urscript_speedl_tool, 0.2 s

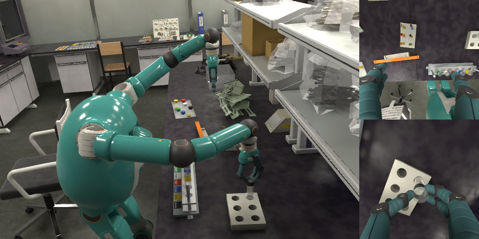R 223 779 1065, 4 100 1, 89 -4 46, 19, tips 0 -17 144, 12 18 146, -12 19 145. L 126 500 1481, 0 100 -1, -8 -1 -100, 126, tips 0 75 145, 12 -74 147, -12 -74 147. Base. Camera 1702, -3 42 91, 100 8 0

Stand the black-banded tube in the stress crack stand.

speedl(in_tool([-0.003, 0.000, -0.038, 0.00, 0.00, 0.00]), a=5) # right
rq_move(247) # right
set_thumb([0.000, 0.016, -0.013]) # right
set_index([0.000, -0.016, -0.009]) # right
set_middle([0.000, -0.016, -0.009]) # right
speedl(in_tool([0.000, 0.000, 0.000, 0.00, 0.00, 0.00]), a=5) # left
rq_move(0) # left
set_thumb([0.000, 0.000, 0.000]) # left
set_index([0.000, 0.000, 0.000]) # left
set_middle([0.000, 0.000, 0.000]) # left
set_base([0.000, 0.000, 0.00])
